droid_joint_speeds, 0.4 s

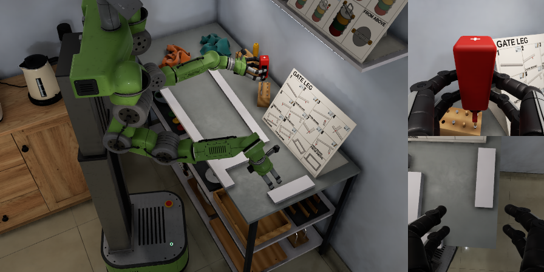R joints 14 -24 85 46 49 -109 88, 554 -252 160, 34 16 -93, 43 -90 0, 89, tips 19 -53 147, 18 52 147, -18 53 147, -18 -53 146. L joints 24 -33 82 42 72 -38 34, 658 321 225, 97 -10 -24, -10 -99 0, 34, tips 19 24 144, 18 -26 145, -18 -26 145, -18 24 145. Torso joints 733. Base. Camera 205 -1225 1463, 7 68 -73, 99 -11 -1

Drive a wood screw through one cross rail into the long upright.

[0.00, 0.01, 0.00, 0.00, 0.00, 0.00, 0.00, 0.29, 0.000, 0.000, 0.000, 0.000, 0.000, 0.000, 0.000, 0.000, 0.000, 0.000, 0.000, 0.000, 0.00, 0.03, -0.05, -0.01, 0.03, 0.01, -0.04, 0.85, 0.000, 0.000, 0.000, 0.000, 0.000, 0.000, 0.000, 0.000, 0.000, 0.000, 0.000, 0.000, 0.000, 0.000, 0.000, 0.000]
